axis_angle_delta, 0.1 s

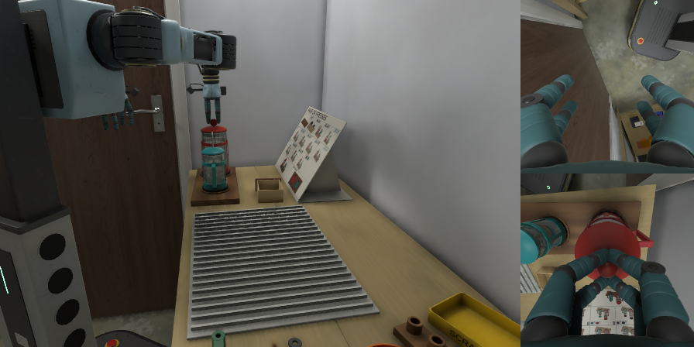R 586 -68 1000, 0 -1 -100, 85 52 0, 0, tips 19 -3 130, 19 6 131, -19 6 130, -19 -4 130. L 383 204 999, 0 0 -100, -97 -26 0, 80, tips 19 48 131, 19 -48 131, -19 -48 131, -19 48 131. Base. Camera -474 -763 1201, 86 40 -32, 42 -91 -1

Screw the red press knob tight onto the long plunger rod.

right position: 0.0 0.0 -0.4; rotation: 0.00 0.00 -1.00 11.5; thumb: 0.0 2.3 -1.6; index: 0.0 -3.6 -2.8; middle: 0.0 -3.4 -2.7; ring: 0.0 3.5 -2.8
left position: 0.0 0.0 0.0; gripper: 8.0; thumb: 0.0 0.0 0.0; index: 0.0 0.0 0.0; middle: 0.0 0.0 0.0; ring: 0.0 0.0 0.0
base: 0.0 0.0 0.0
